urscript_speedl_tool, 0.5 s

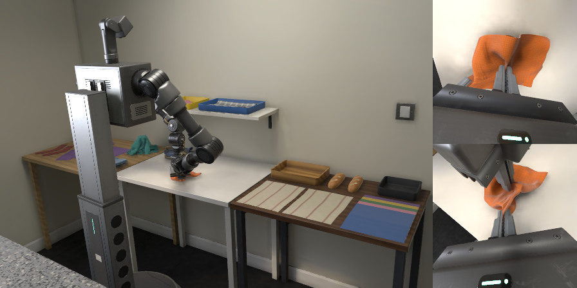R -250 801 2069, -11 65 76, 99 0 14, 2. L -242 802 2150, 8 99 9, 58 -12 81, 3. Base. Camera 1645, -2 29 96, 100 6 0

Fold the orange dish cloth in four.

speedl(in_tool([-0.009, -0.009, -0.005, 0.00, 0.00, 0.00]), a=5) # right
rq_move(255) # right
speedl(in_tool([-0.002, -0.023, 0.005, 0.02, -0.01, 0.01]), a=5) # left
rq_move(255) # left
set_base([0.000, 0.000, 0.000])
